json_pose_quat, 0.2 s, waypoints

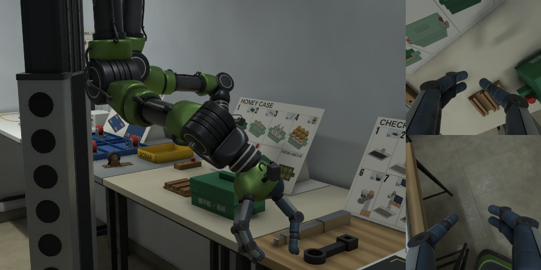R 425 -552 152, 22 -47 -86, -90 -43 0, 53, tips 0 -36 146, 12 35 147, -12 34 147. L 316 327 105, 2 4 -100, 0 -100 -4, 21, tips 0 19 145, 12 -18 146, -12 -19 146. Base. Camera 351 -1375 507, -5 98 -19, 100 5 0
{"right": {"position": [0.425, -0.552, 0.152], "rotation": [0.143, 0.815, -0.514, 0.227], "gripper": 0.053, "thumb": [0.000, -0.036, 0.146], "index": [0.012, 0.035, 0.147], "middle": [-0.012, 0.034, 0.147]}, "left": {"position": [0.316, 0.327, 0.105], "rotation": [0.022, -1.000, 0.001, -0.007], "gripper": 0.021, "thumb": [0.000, 0.019, 0.145], "index": [0.012, -0.018, 0.146], "middle": [-0.012, -0.019, 0.146]}, "base": [0.000, 0.000, 0.000]}

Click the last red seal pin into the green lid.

{"right": {"position": [0.424, -0.552, 0.152], "rotation": [0.142, 0.816, -0.515, 0.223], "thumb": [0.000, -0.035, 0.145], "middle": [-0.012, 0.035, 0.147]}, "left": {"position": [0.277, 0.434, 0.089], "rotation": [0.014, -0.974, -0.228, -0.001], "thumb": [0.000, 0.020, 0.145]}}
